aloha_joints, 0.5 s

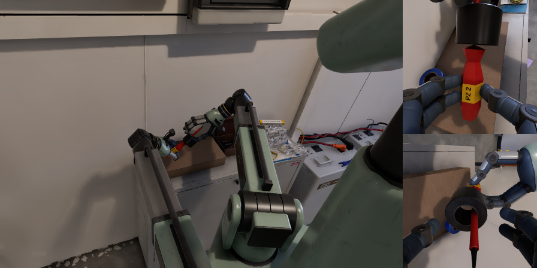R joints 69 92 95 45 -99 -106, 383 -559 195, 60 38 -70, 49 51 70, 75, tips 0 -47 145, 12 46 146, -12 45 146. L joints -48 86 235 46 -65 -1, 437 -488 138, -22 -72 -66, -84 49 -24, 21, tips 0 20 145, 12 -19 146, -12 -19 145. Torso joints 537. Camera 111 293 907, 21 -75 -62, -93 -36 12
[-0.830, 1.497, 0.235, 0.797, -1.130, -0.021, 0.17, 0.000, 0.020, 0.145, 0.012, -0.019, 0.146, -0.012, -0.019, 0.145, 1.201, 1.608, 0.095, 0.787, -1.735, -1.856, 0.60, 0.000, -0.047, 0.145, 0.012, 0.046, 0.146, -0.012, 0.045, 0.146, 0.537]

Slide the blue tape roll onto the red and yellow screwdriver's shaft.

[-0.709, 1.497, 0.235, 0.826, -1.218, -0.111, 0.05, 0.000, -0.004, 0.134, 0.012, -0.002, 0.139, -0.012, -0.002, 0.139, 1.094, 1.706, 0.126, 0.508, -1.629, -1.891, 0.60, 0.000, -0.047, 0.145, 0.012, 0.046, 0.146, -0.012, 0.046, 0.146, 0.537]
